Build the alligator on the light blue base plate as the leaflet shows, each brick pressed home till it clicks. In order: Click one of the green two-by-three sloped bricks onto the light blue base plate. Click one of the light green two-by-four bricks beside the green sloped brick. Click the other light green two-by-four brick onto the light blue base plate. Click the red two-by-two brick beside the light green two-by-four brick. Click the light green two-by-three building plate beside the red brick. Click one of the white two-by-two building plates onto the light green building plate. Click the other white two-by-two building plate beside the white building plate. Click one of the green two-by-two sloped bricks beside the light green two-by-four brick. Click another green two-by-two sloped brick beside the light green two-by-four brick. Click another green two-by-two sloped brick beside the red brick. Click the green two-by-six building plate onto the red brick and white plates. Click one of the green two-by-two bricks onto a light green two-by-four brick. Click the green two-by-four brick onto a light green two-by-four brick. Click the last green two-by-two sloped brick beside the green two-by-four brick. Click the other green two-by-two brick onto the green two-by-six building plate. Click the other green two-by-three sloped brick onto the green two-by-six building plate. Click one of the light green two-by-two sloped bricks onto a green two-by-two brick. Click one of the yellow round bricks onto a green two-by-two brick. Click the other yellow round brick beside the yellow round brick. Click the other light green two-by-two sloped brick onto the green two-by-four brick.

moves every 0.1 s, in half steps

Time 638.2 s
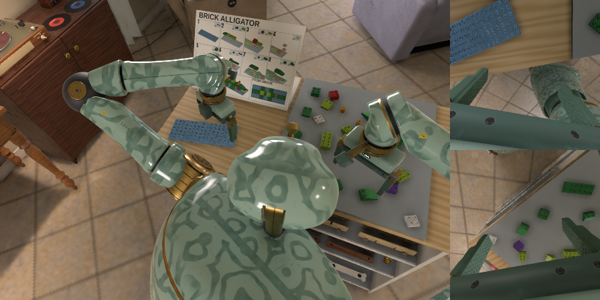C555 R562662336500600499434501576110e602615276 L477668387500600500566499425110e406609372

hold
B500501506
B499504521
R497498501 L497500501 B498507538
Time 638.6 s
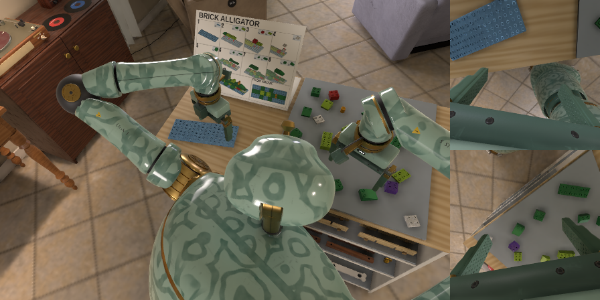C555 R559662340500600499431500573110e601615280 L472668387500600500569500428110e402609370

B497509548
B498509548
B498508538
B499504521
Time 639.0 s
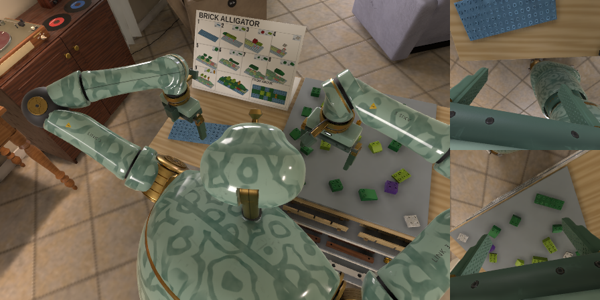C555 R545662353500600499423501563110e594615299 L452668389501600500577499437110e385609362

B501502511
B503504515
B505507527
B508510540
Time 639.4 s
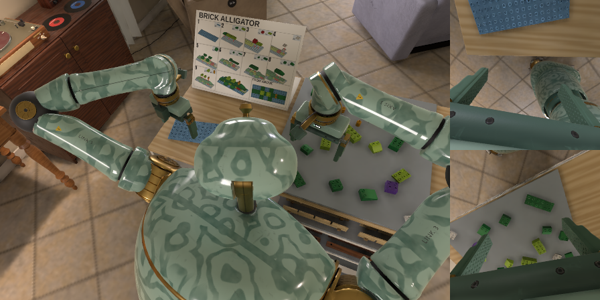C555 R539662360500600499419501558110e592615309 L444668390500600500581500442110e380609359

B510512551
B512514560
B514516567
B514518572
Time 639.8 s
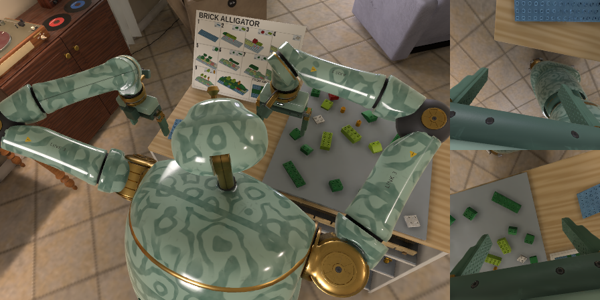C555 R518662380500600499409501542110e580615338 L420668392500600500591499458110e363609350

B514518575
B515518576
B514518572
B513517567
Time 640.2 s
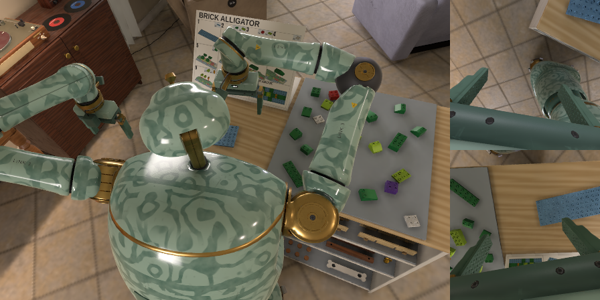C555 R489662398500600499402501521110e559615371 L390668388501600500598499479110e344609334

B512515560
B510512551
B508509540
B506506528
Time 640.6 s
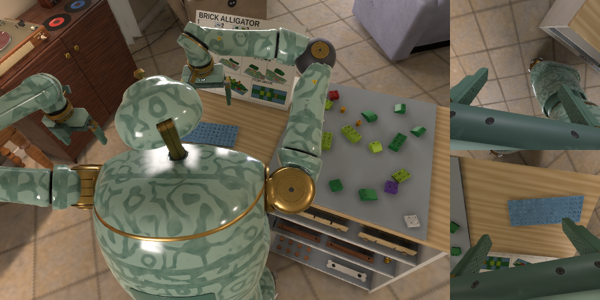C555 R469662406501600499400501507110e540615391 L372668381501600500600499493110e334609321

B503504514
hold
hold
hold
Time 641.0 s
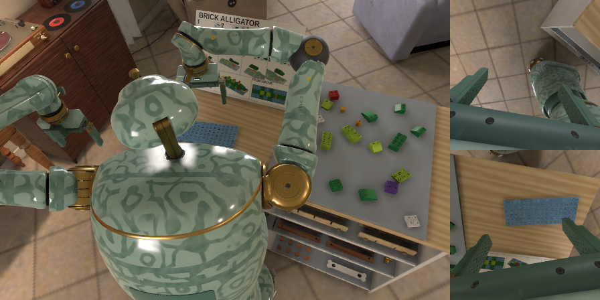C555 R467662406501600499400501505110e536615394 L371668381501600500600499495110e332609319

R500500500
hold
hold
R522498500500510500500
R545498505500522500500
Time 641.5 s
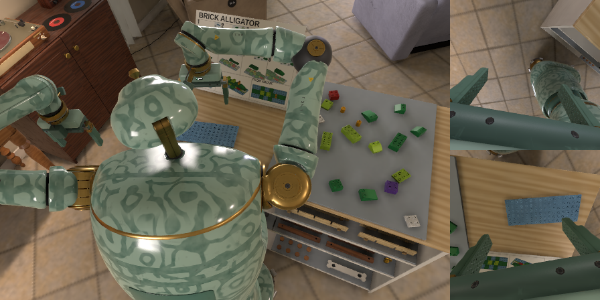C555 R470662407501600499401501511110e538615393 L371668381501600500600499495110e332609319

R564500505500530500500
R571500505500534500500
R573498507500536500500
R575498508500538500500
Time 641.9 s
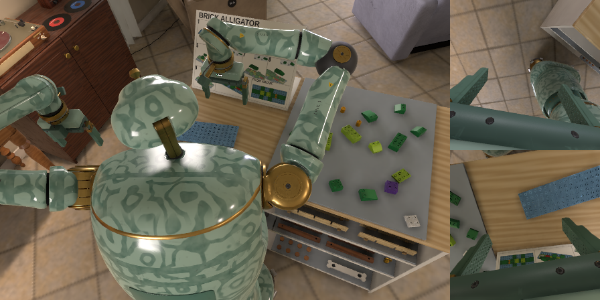C555 R485662408500600499407500536110e552617388 L371668381501600500600499495110e332609319

R576498506500538500500
R576498506500536500460
R575498508501536498460
R573500507499536497460
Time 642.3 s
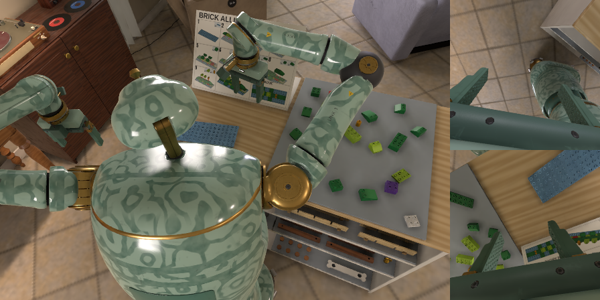C555 R502662410500600500420500560055e564619381 L371668381501600500600499495110e332609319

R576500506498538499475
R575498508500538500500
R575498508500538500500
R573498507501536498500
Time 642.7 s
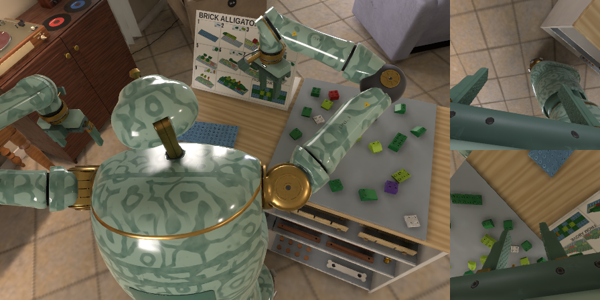C555 R518662412499600499441500581045e574622372 L371668381501600500600499495110e332609319

R573498507501536498500
R575498508501538498500
R575498508500536500500
R576498506498536499500
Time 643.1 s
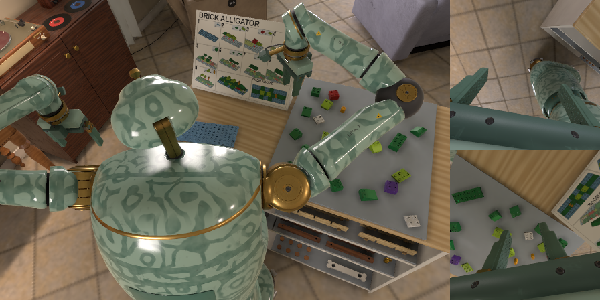C555 R534662413499600499465500594045e581625363 L371668381501600500600499495110e332609319

R575498508499536497500
R575498508501538498500
R575500508500538500500
R575498508500536500500
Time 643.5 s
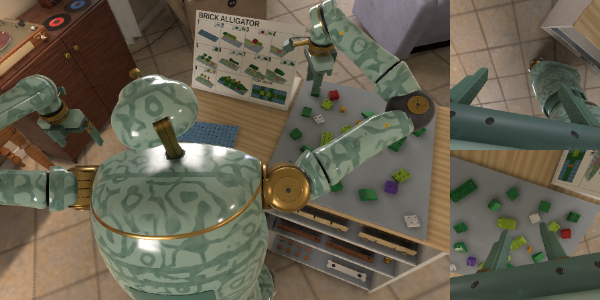C555 R551662415499600499493501600045e586628357 L371668381501600500600499495110e332609319

R573498507501536498500
R573498507501536498500
R575498508501538498500
R575500508499538497500
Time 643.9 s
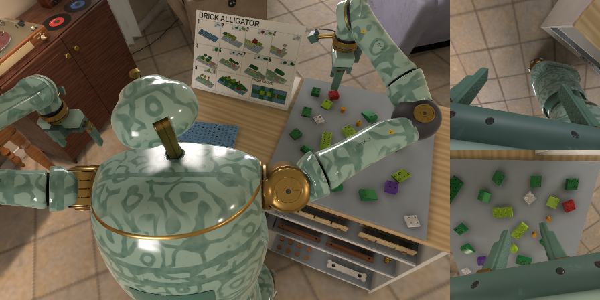C555 R567662417499600500522500598045e588630352 L371668381501600500600499495110e332609319

R573500507498536499500
R575498508500536500500
R575498508501538498500
R575500508501538498500
